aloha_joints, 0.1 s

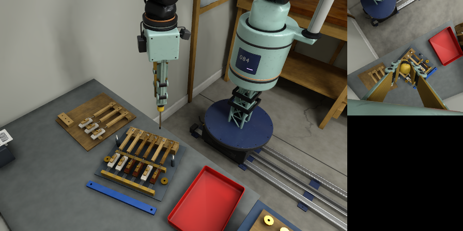R joints 0 35 105 -1 38 -143, 784 -4 268, 3 -1 -100, 59 81 1, 31. Torso joints 148. Base. Camera 1207 422 785, -53 -46 -72, -66 75 1
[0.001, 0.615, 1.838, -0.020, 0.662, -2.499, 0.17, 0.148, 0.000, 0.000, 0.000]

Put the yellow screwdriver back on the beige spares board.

[0.066, 0.618, 1.830, -0.064, 0.662, -2.216, 0.12, 0.148, 0.000, 0.000, 0.000]
